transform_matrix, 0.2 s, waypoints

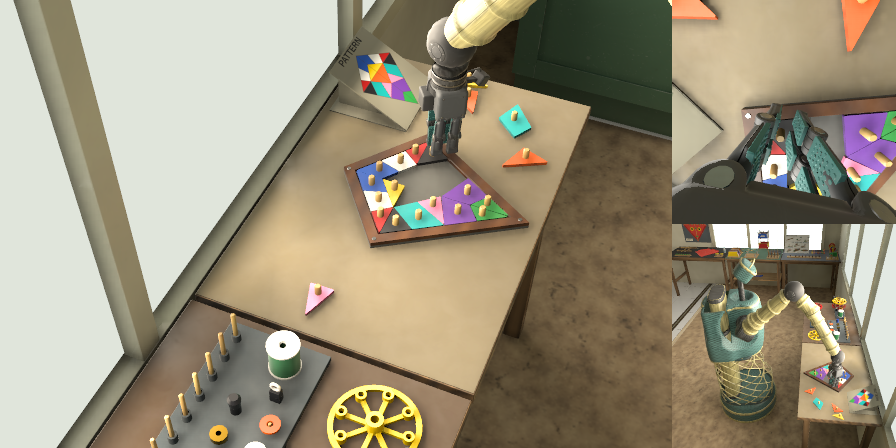R 649 -553 45, 1 0 -100, -41 91 0, 18. Base. Camera 523 787 1281, 16 -65 -74, -97 -23 -2
matrix: -0.913 -0.408 0.007 0.649 -0.408 0.913 -0.002 -0.553 -0.006 -0.005 -1.000 0.045; gripper: 0.018
base: 0.000 0.000 0.000

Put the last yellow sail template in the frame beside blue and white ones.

matrix: -0.913 -0.408 0.008 0.647 -0.408 0.913 -0.004 -0.558 -0.006 -0.007 -1.000 0.063
